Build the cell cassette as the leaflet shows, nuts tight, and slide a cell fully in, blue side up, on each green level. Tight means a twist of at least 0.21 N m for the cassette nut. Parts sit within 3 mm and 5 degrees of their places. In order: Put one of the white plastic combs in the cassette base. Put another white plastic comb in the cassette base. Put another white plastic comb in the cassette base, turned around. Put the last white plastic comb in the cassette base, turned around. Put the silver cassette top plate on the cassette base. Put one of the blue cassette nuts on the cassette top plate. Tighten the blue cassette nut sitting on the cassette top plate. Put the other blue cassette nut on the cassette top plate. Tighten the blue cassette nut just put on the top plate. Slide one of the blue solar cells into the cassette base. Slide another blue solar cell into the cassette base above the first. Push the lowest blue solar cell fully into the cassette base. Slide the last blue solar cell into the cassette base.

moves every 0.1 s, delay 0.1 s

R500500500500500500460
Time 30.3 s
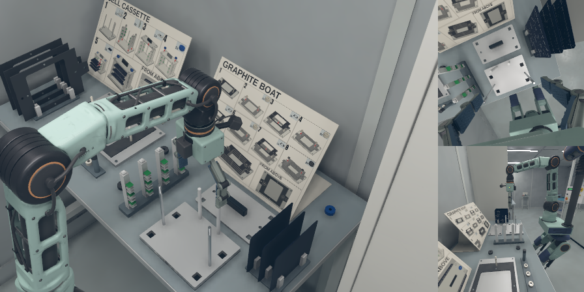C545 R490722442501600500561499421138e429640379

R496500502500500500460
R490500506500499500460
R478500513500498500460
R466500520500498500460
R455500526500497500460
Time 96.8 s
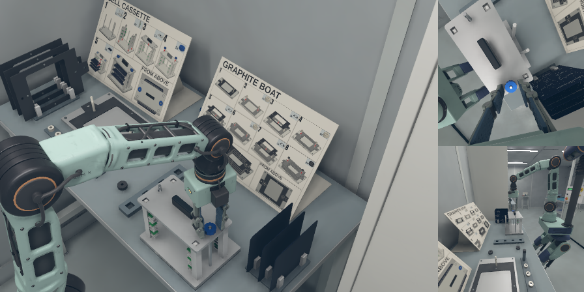C545 R495737424501600500581499559039e428639374

R500500500500443500500
R500500500500444499500
R500500500501443499495
R500500500501448500500
R500500500500456500464
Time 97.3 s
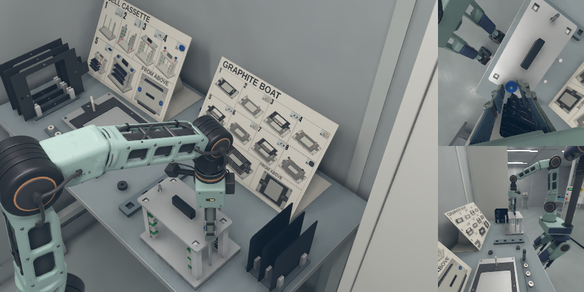C545 R495737424501600501488499599034e428639374

R500500500500474500500
R500500499500491500500
hold
hold
hold
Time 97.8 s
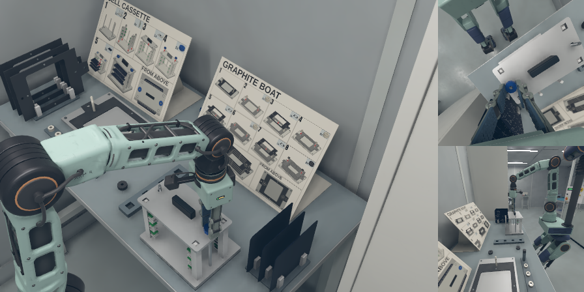C545 R495737424500600501456500590027e428639374

R500500499500524500500
R500500499499548500500
R500500499499556500500
R500500499499557500500
R500500499499557501500
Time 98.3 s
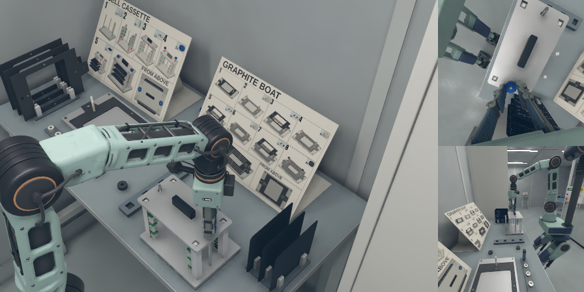C545 R495737424501600501522499598027e428639374

R501500499499557501500
R501500499499557501500
R500500499499556501500
R501500499499557501500
R501500499499558501500
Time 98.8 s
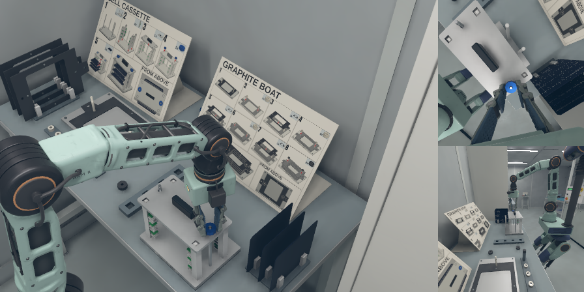C545 R495737424501600500596499528027e428639374

R501500499499556501500
R501500499499557501500
R501500499500557501500
R501500499500557501500
R501500499500558501500
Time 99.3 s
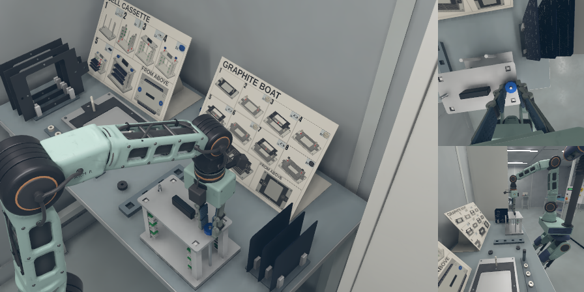C545 R495737424501600500571499430027e428639374

R501500499500558501500
R501500499500557501500
R501500499500557501500
R501500499499556501500
R501500499499556501500
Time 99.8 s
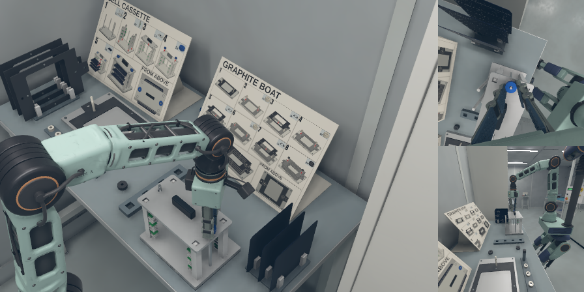C545 R495737424500600500472500404027e429639374

R501500499499558500500
R501500499499557500500
R501500499499557501500
R501500499499557501500
R501500499499557501500
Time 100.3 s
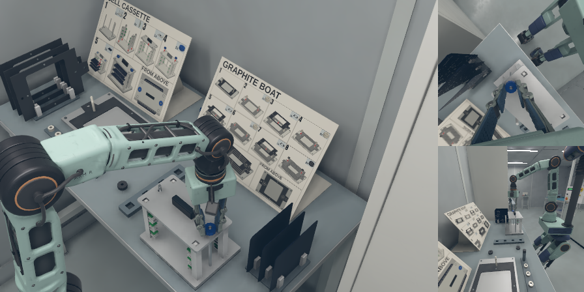C545 R495737424500600501402500479027e428639374

R500500499499556501500
R500500499499552501500
R500500499499546501500
R501500499500527501500
hold
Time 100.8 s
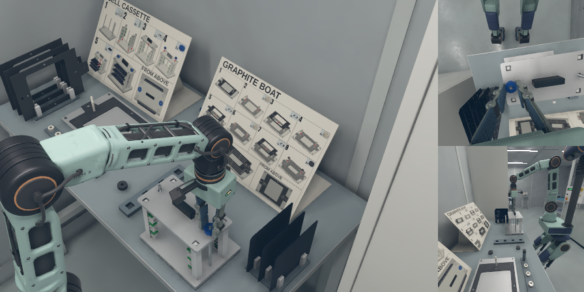C545 R495737424501600501425500566027e428639374

hold
hold
R500500499500500501512
hold
hold
R500500500500499500500
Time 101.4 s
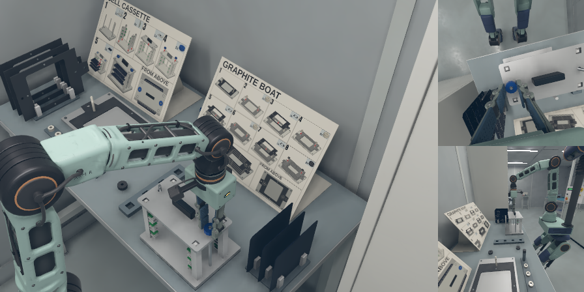C545 R495737423500600501427500569034e428639374

hold
hold
R500500501500487500500
R500500501500464500500
R500500500500449500500
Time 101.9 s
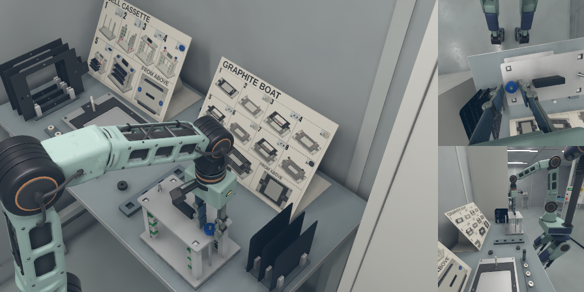C545 R495737424500600500417500556039e428639374

R500500500501445500500
R500500500501443500500
R500500500500443500500
R500500500500442499500
R500500500501443500500
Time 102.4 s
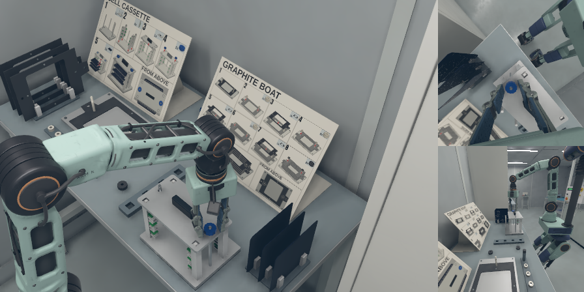C545 R495737424500600500410500457039e429640374

R500500500501442500500
R500500500500442500500
R500500500500444499500
R500500500500444500500
R500500500500443500500
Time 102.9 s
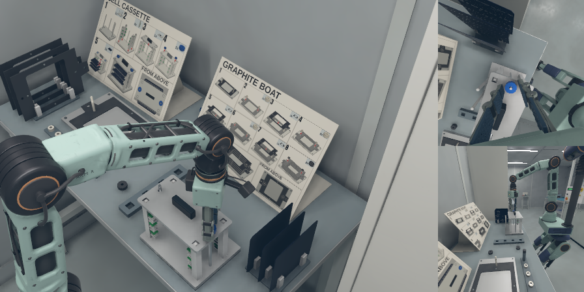C545 R495737424501600499494499400039e429640374

R500500500501442500500
R500500500501443500500
R500500499500443500500
R500500500500444500500
R500500500500442499500
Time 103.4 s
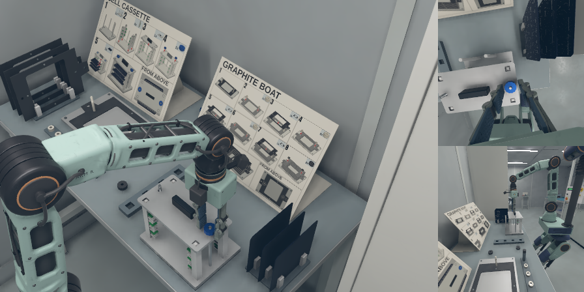C545 R495737424501600499585499447039e429640374

R500500500501442499500
R500500500500444500500
R500500500500444500500
R500500500500443500500
R500500500501443500500
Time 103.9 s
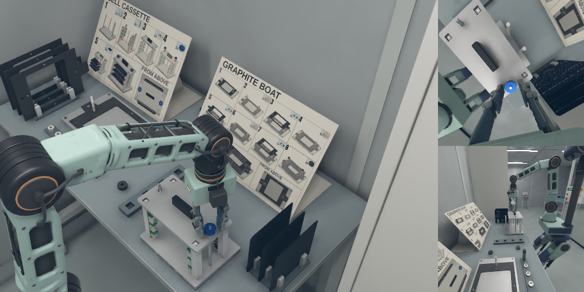C545 R495737424501600500587499550039e428639374

R500500500501443500500
R500500500500443499500
R500500500500444499500
R500500500501446500495
R500500500501450500500
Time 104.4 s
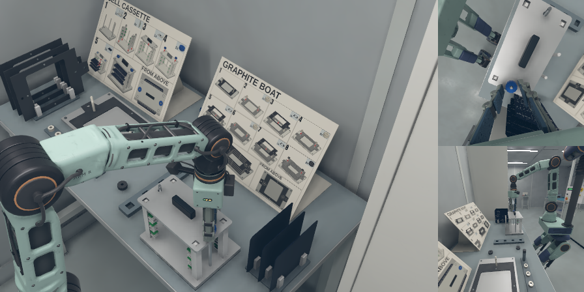C545 R495737424501600500498500600039e428639374

R500500500500464499463
R500500500500483500500
hold
R500500499500500500500
hold
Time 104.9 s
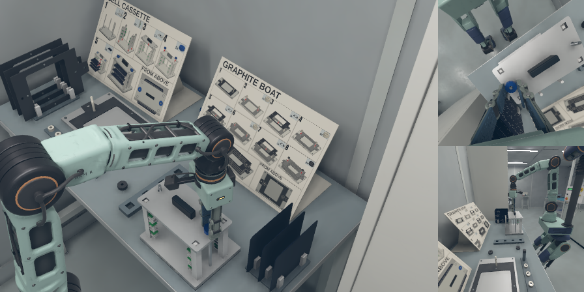C545 R495737424500600501457499590029e428639374

hold
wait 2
R500500499499524500500
R500500499499548500500
R500500499499556500500
R500500499499556500500
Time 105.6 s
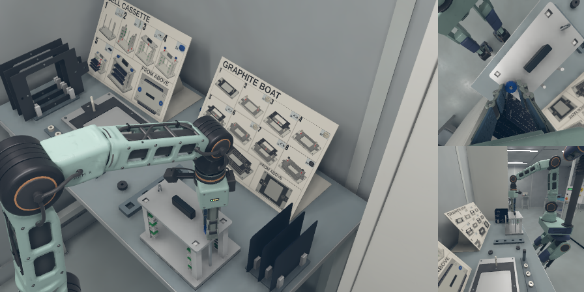C545 R495737424501600501491499600029e428639374

R500500499499556501500
R500500499499557501500
R500500499499558501500
R500500499499557501500
R501500499499556501500
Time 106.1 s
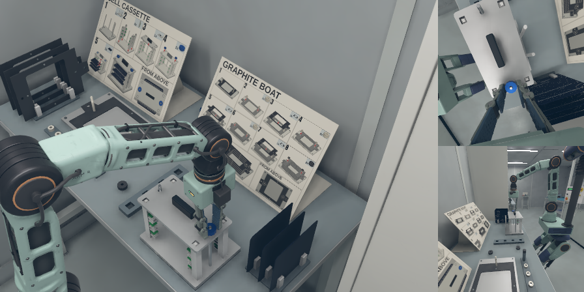C545 R495737424502600501583498556029e428639374

R501500499499558501500
R501500499499557501500
R501500499499557501500
R501500499500557501500
R501500499500557501500
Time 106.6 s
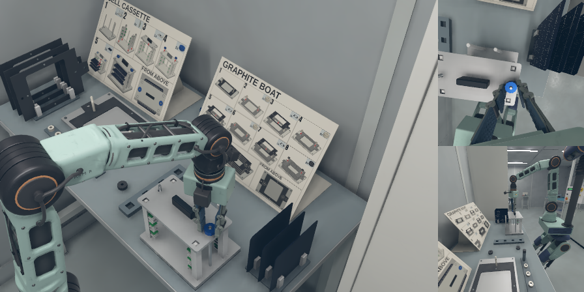C545 R495737424501600499589499455029e428639374

R501500499500557501500
R501500499500557501500
R501500499500558500500
R501500499500557500500
R501500499499556500500
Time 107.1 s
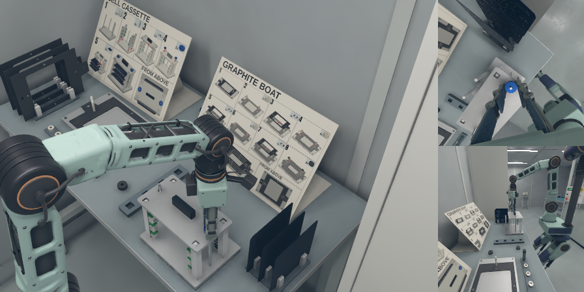C545 R495737424500600500503500400029e429640374

R501500499499558500500
R501500499499557501500
R501500499499557501500
R501500499499558501500
R501500499499556500500
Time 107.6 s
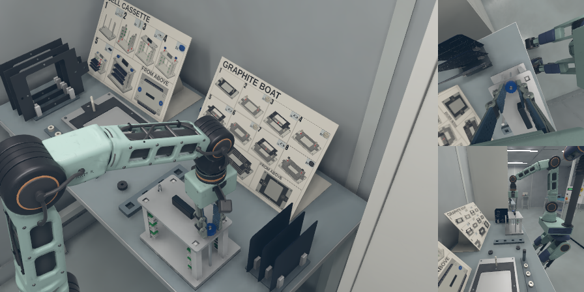C545 R495737424500600501414500450029e429640374

R501500499499556500500
R500500499499556501500
R500500499499553501500
R500500499500545501500
R500500499500528501500
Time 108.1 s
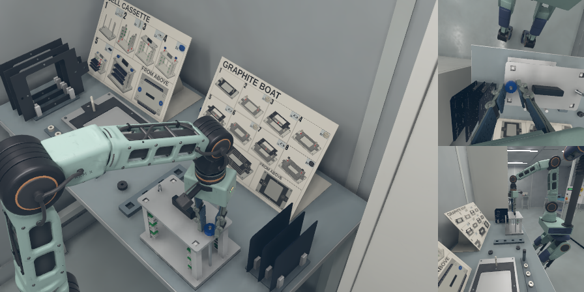C545 R495737424501600501412500548029e428639374

hold
hold
R500500499500500500500
hold
hold
R500500499500499500510
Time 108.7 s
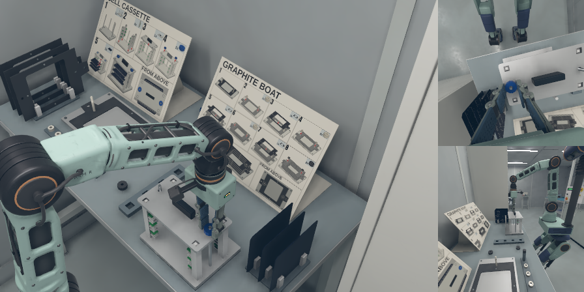C545 R495737424501600501427500569029e428639374

hold
hold
hold
R500500501500496500500
R500500500500478500500
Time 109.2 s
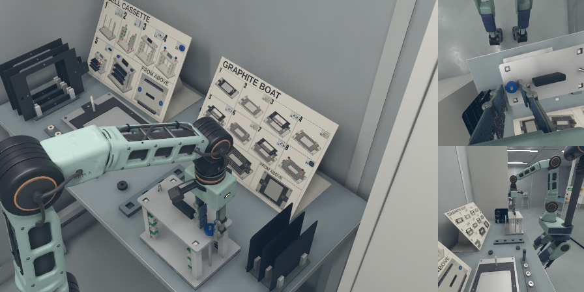C545 R495737424501600501426500568039e428639374

R500500500500458500500
R500500500500448500500
R500500500500446500500
R500500500500446500500
R500500500500446500500
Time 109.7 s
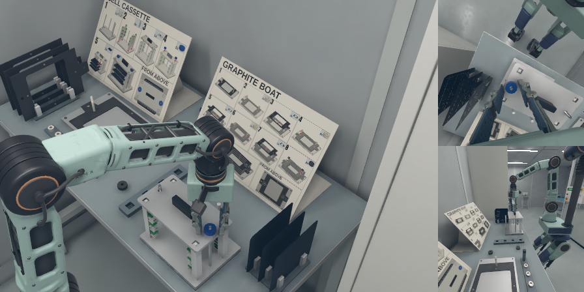C545 R495737424500600500400500492039e429640374

R500500500500446500500
R500500500501447500500
R500500500501447500500
R500500500500447500500
R500500500500446500500
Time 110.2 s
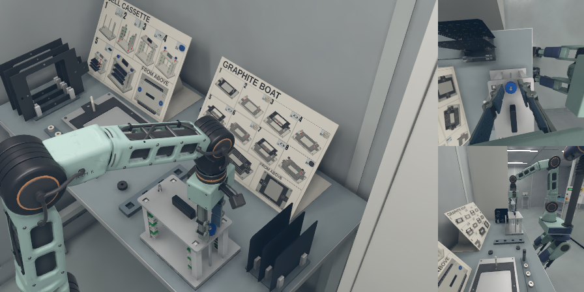C545 R495737423500600500454500411039e429640374

R500500500500447500500
R500500500500447500500
R500500500500447500500
R500500500501446500500
R500500500501448500495
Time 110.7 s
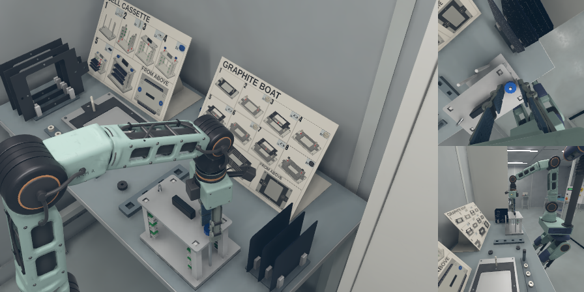C545 R495737424500600499550499414039e429640374

R500500500500452500500
R500500500500457500463
R500500500500475500500
R500500499500492499500
hold
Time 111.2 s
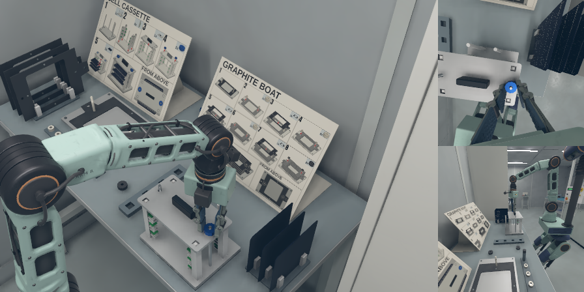C545 R495737424501600499594499466027e429640374

hold
hold
R501500499500523500500
R501500499499546500500
R501500499499555500500
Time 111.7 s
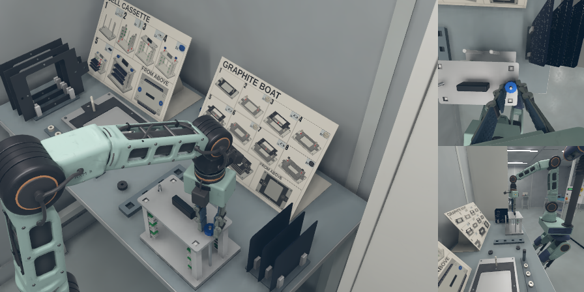C545 R495737424501600500584499445027e428639374

R501500499499556500500
R501500499499556500500
R501500499499556500500
R501500499499557500500
R501500499499556500500
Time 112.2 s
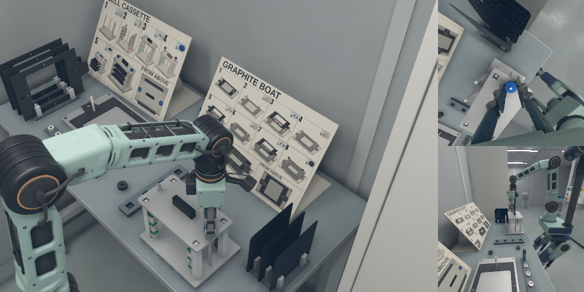C545 R495737424500600500496500400027e429640374

R501500499499552500500
R501500499499545500500
R501500499500528500500
hold
R501500499500504500500
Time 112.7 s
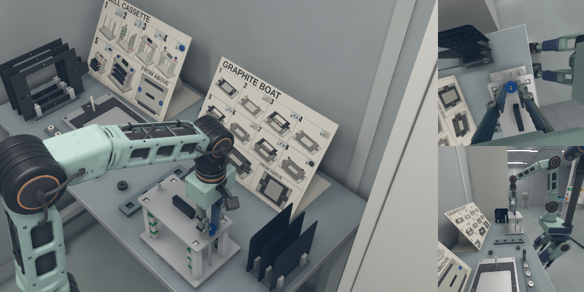C545 R495737424500600500431500427027e429640374

hold
hold
R501500499500501500523
hold
hold
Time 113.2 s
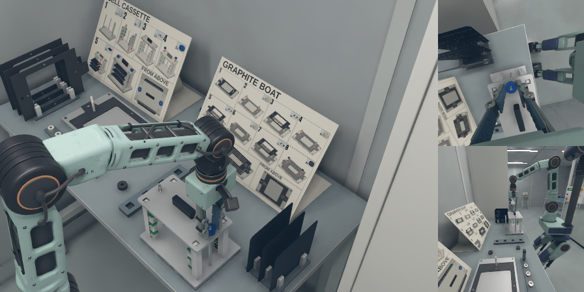C545 R495737424500600500431500428035e429640374

hold
R499499500
R499493500
R500487500
R500480500
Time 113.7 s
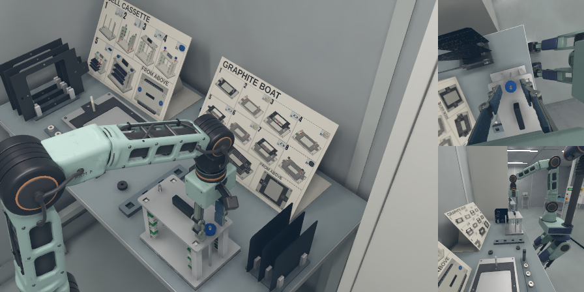C545 R495735424500600500430500429050e428639374

R500476500
R500480500
R501489500
R501495500
hold
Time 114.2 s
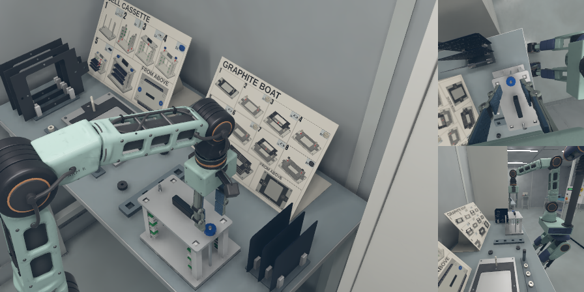C545 R495726424500600500430500429050e426639373

R500500500
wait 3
B500502500
B499506500
B498512500
B498519500
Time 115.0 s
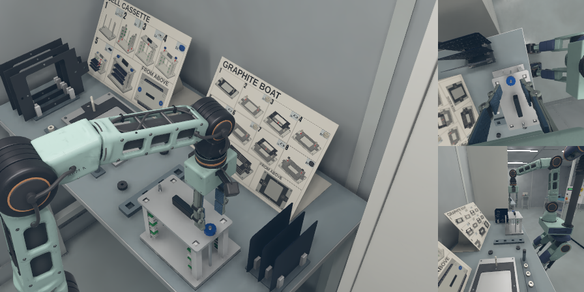C545 R495726424500600500430500429050e425639374

B497525500
B497529500
B496532500
B496534500
B496534500
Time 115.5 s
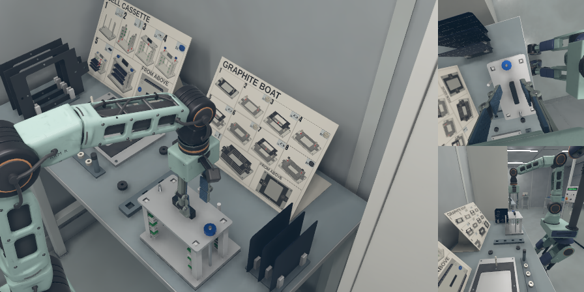C545 R485726434500600500430500429050e416639383

B496533499
B496531499
B496528500
B497524500
B498518500
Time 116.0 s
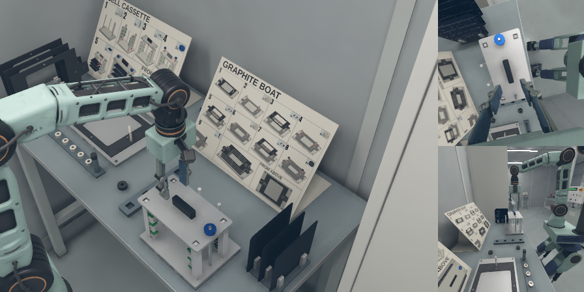C545 R473726446500600500430500429050e404639396

B499511500
hold
hold
hold
hold
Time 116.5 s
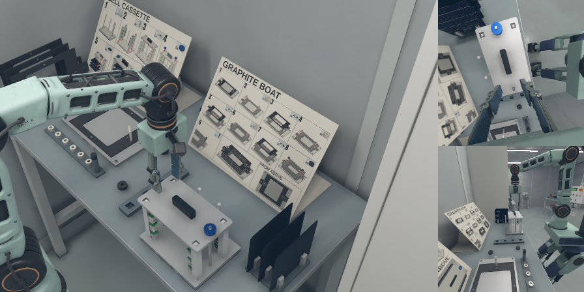C545 R469726450500600500430500429050e400639400

hold
R501500508501497499493
R502500517501494499500
R502500533502489497500
R502500548503484496500
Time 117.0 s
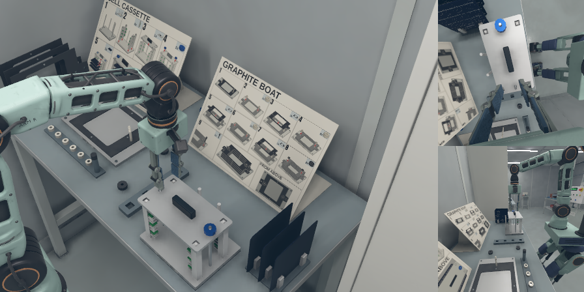C545 R469726454501600501433501426043e401639401

R500501560503480494500
R499501566503478493500
R497501567504477492500
R496500568504477492500
R496500569504477492500
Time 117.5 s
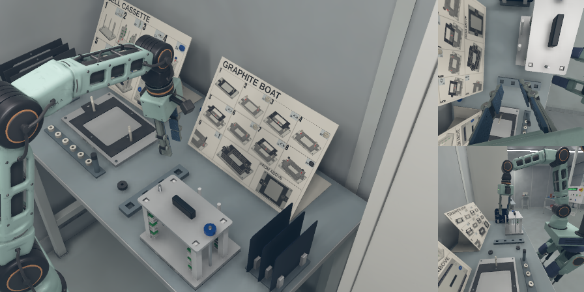C545 R469726485510599508465511407043e411642411

R497501570504476492500
R497501567504477493500
R497502569504476492500
R500508568503476491500
R504515564503476490500
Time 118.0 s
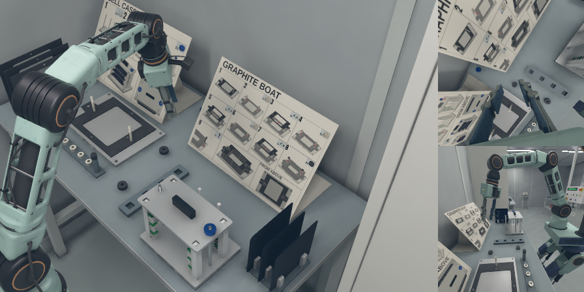C545 R467726522517597519510517402043e422650429

R510528559503475489500
R516539552502475488500
R521547545501476488500
R523550539501478488500
R522548533502480488500
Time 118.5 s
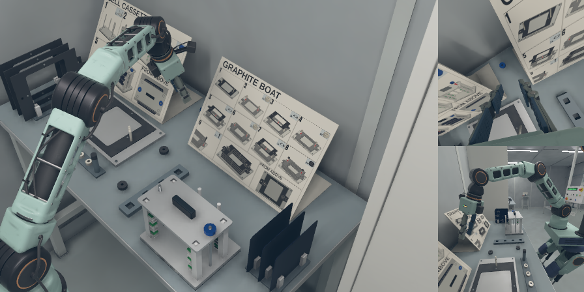C545 R473742553524592529554512417043e430667449

R519543529502482489500
R516535523501486491500
R513528518501489493500e511523511
R509517511501493496500e508514505
R506511504501497498500e504507503
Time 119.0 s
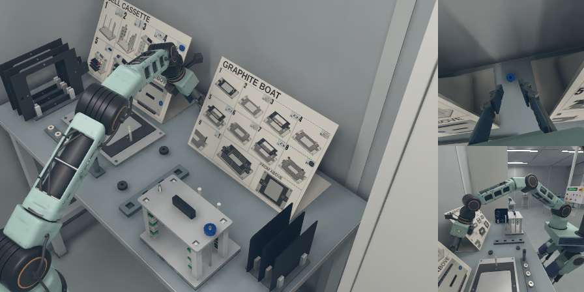C545 R482764568530588538578501437043e436682460

R502504502501499499500
R500503500
hold
hold
hold
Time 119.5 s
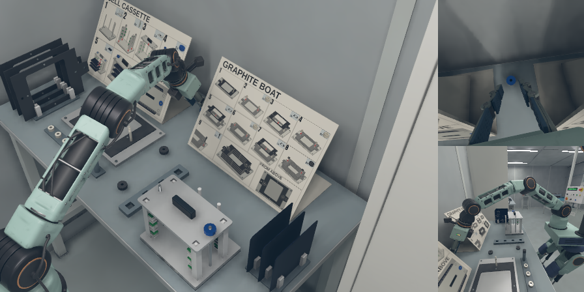C545 R483767569530587540580500439043e437684461

hold
R503505503
R506510507
R507516510
R507518511
R506515508500500499500
